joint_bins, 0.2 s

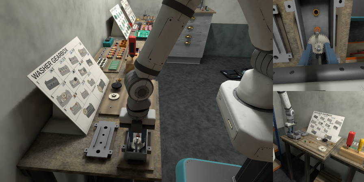R joints -24 38 117 0 25 -71, 488 194 43, 0 0 -100, -100 -9 0, 29. Torso joints 541. Base. Camera 429 581 517, 13 -81 -57, -99 -17 1

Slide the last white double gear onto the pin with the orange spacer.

136 118 126 128 140 120 67 128 128 128 128
